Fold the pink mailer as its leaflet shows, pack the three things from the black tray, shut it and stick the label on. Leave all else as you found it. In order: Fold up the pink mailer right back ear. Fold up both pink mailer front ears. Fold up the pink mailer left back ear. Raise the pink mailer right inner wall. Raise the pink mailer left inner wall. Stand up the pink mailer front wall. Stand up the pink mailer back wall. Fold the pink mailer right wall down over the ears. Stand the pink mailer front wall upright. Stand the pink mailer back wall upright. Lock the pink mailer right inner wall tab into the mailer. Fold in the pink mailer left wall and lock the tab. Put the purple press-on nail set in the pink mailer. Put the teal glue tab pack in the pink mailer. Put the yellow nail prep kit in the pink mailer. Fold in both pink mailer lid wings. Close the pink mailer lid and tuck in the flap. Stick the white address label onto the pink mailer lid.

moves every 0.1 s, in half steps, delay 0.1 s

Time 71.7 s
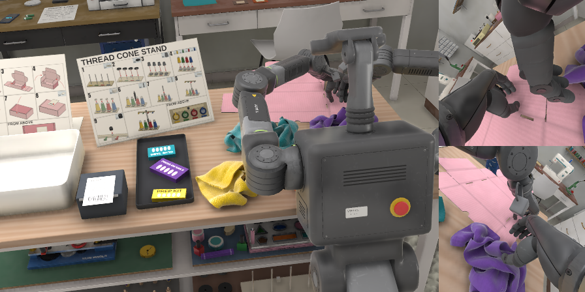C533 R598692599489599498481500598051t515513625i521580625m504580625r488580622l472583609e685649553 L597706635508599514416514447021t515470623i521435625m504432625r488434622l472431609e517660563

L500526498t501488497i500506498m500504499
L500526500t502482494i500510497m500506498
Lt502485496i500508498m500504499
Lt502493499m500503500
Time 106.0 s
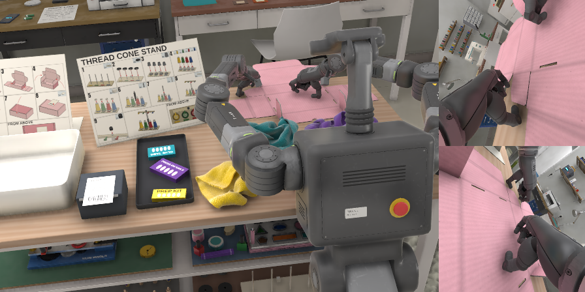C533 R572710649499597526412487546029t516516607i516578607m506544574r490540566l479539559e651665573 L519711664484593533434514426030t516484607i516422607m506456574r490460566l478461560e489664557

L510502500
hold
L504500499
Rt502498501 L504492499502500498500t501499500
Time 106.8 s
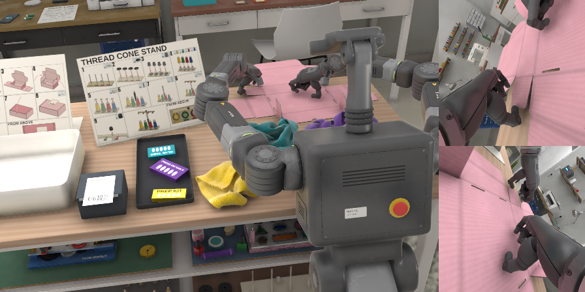C533 R572710649499597526412487546030t516516607i516578607m506544574r490540566l479539559e651665573 L520708664485593535434517427030t515485608i516422607m506456574r490460566l478461560e489663556

L510480500503500496500e504484499
L510486500t502498498
hold
hold
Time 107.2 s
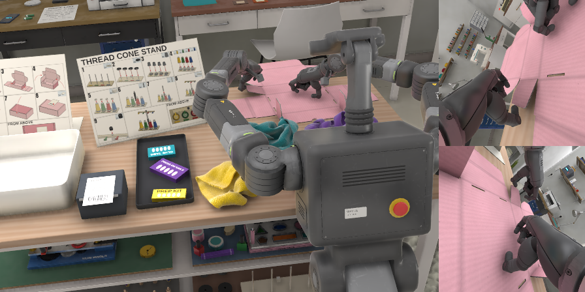C533 R572710649499597526412487546030t515516607i516578607m506544574r490540566l479539559e651665573 L521704664486592536435519427029t515484607i516422607m506456574r490460566l478461560e488661556

hold
hold
Rt503500500 L518486501t503499499
L530470505
L539460507t503500499
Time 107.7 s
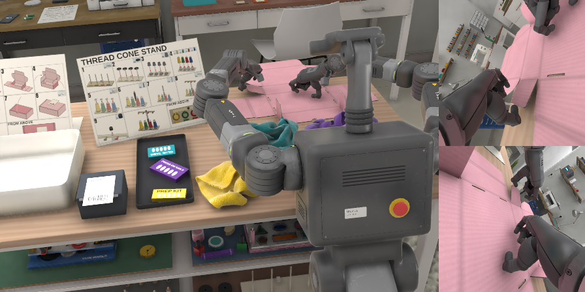C533 R572710649499597526412487546030t515516607i516578607m506544574r490540566l479539559e651665573 L521704664486592536435519427029t515483607i516422607m506456574r490460566l478461560e489660556

L546464506500502500500
L548468506504500499500
L550474506505498495500
L551484509506490487500
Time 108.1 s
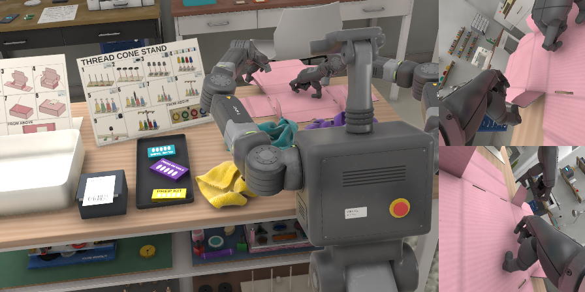C533 R572710649499597526412486546029t516516607i516578607m506544574r490540566l479539559e651665573 L529695666487592537434520427028t516483606i516422607m506456574r490460566l478461560e494657558

L551492511503480482500t502502500
L549504512499474482500
L545516512493472483500
Rt503499501 L541528511491474480500t500501500e555502513
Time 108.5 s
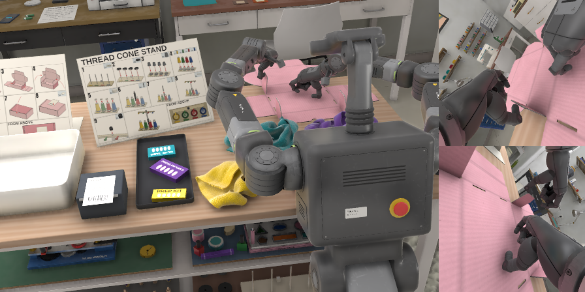C533 R572710649499597526412487546029t516516607i516578607m506544574r490540566l479539559e651665573 L539693668492593537445527421029t518483607i516422607m506456574r490460566l478461560e500655559

L537538510491474480500t499501500e553508513
L531542507496478487500e541510509
L530548505501482494500
Rt503498501 L524546504504486499500t499501500
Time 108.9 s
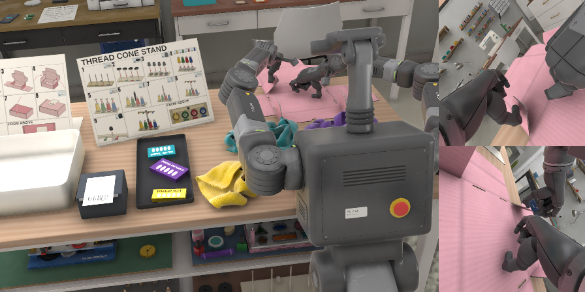C533 R572710649499597526412486546029t516516607i516578607m506544574r490540566l479539559e651665573 L546700670497595531463528411030t517484607i516422607m506456574r490460566l478461560e509657562

L516544503502488498500
L508530499
Rt502498500 L502510498500498500500
L497486495500504500500
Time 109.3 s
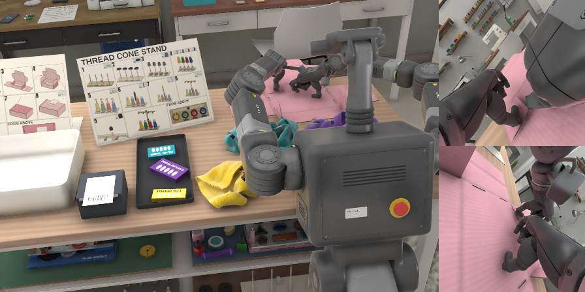C533 R572710649499597526412486546029t516516607i516578607m506544574r490540566l479539559e651665573 L550707671496595532470530409030t516485607i516422608m506456574r490460566l478461560e513659562

L487466494500506502500
L469448493501510504500t500500499
L453448488501514508500
L438462483502516513500
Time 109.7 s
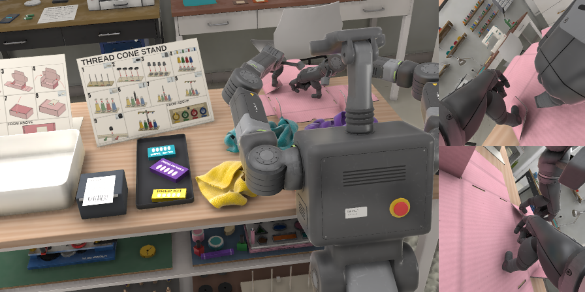C533 R572710649499597526412486546030t516516607i516578607m506544574r490540566l479539559e651665573 L548701671496595532466529410030t516485607i516422607m506456574r490460566l478461560e510656562

L432474482504516515500t501500500
L438474483504512515500t501500500e456480484
L451464488504508515500t500501500
L467452490504504511500t499500500
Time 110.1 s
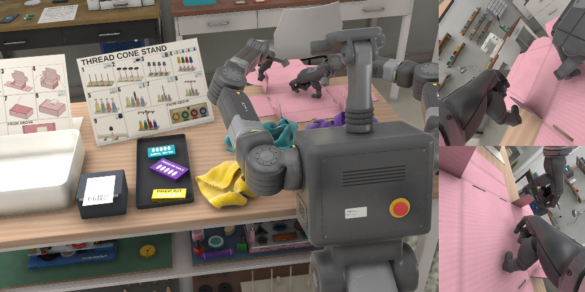C533 R572710649499597526412486546030t516516607i516578607m506544574r490540566l479539559e651665573 L535694668491593534455527415029t516484607i516422607m506456574r490460566l478461560e499653559

Rt503499500 L479454492503502507500
L491468494
hold
L500500498
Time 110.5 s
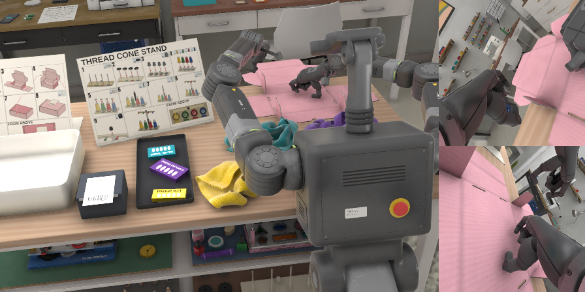C533 R572710649499597526412486546030t516516607i516578607m506544574r490540566l479539559e651665573 L530685667486592537452526416030t516484607i516422607m506456574r490460566l478461560e497649557

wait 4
L498504498
hold
hold
hold
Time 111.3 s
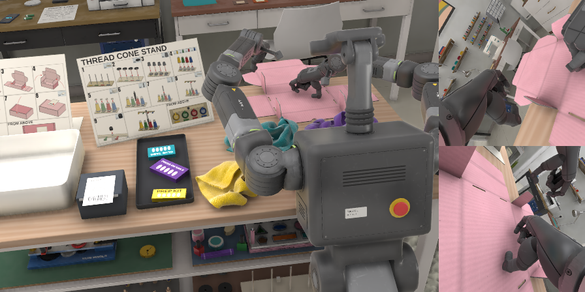C533 R572710649499597526412486546029t516516607i516578607m506544574r490540566l479539559e651665573 L530685667486592537452526416029t515484607i516422607m506456574r490460566l478461560e497649557

R504490499 L485506471498506502500
R514466498 L467508444498512502500
R544448501504502503500e535474488 L449508418496516501500e404478447
R577448499506502503500t498500500e558478479 L443508403496518499500e401484437
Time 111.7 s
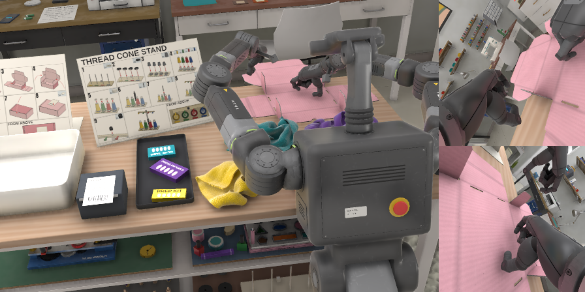C533 R574706649499597526412486546030t519515607i516578607m506544574r490540566l479539559e652664573 L526687661487592536447525419029t515484607i516422607m506456574r490460566l478461560e490647553

R607466502506502503500t497501500e573492474 L444512399494518499500
R617482504506502503500 L443518403494518501500
R620492508506502503500 L442534411491516503500
R618492508506502503500 L440552423491514505500
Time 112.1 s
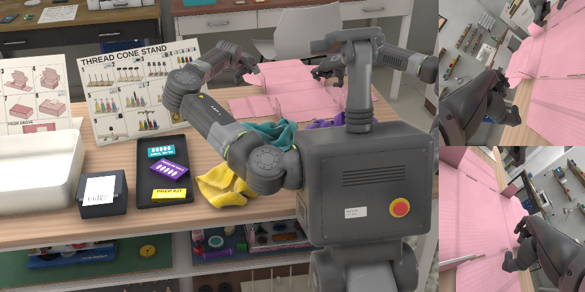C533 R594699650497595530413483547030t516516607i516578607m506544574r490540566l479539559e666661568 L515689642491593535438522425029t515484607i516422607m506456574r490460566l478461560e470645540

R617496506e558512467 L446576448491510505500
R617504506502500498500e550512470 L456590472491506507500
R612528509501500496500e539516474 L472584487493502505500
R600550511497502493500 L483564495495500503500
